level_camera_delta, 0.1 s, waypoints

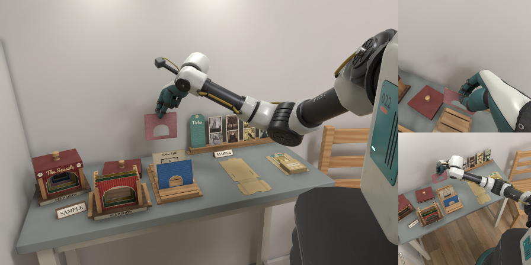R -136 323 966, -41 91 -11, -30 -2 96, 0, tips 15 41 123, 23 53 125, 6 52 125, -10 40 58, -21 40 53. Base. Camera 526, -1 38 93, 100 2 0

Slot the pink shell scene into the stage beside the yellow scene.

R481484454501500500500t501513495i499493497m499494497r500501499l500500499 B500500500
